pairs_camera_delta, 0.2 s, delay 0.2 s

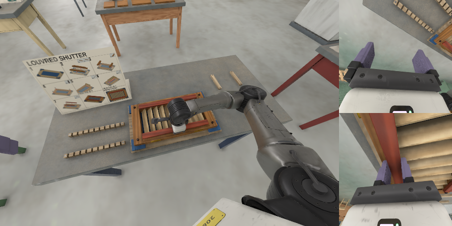R 34 78 577, 0 50 87, -23 -84 49, 27. L -457 113 280, 0 50 86, 84 -47 27, 94. Base. Head -33 60. Camera 589, 0 -50 -87

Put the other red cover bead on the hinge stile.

R: position x=+0 y=+0 z=+0 rotation rx=+0.1 ry=+0.0 rz=+0.1 grip=+15 | L: position x=+0 y=+0 z=+0 | base forward=+0 left=+0 turn_left=+0.0
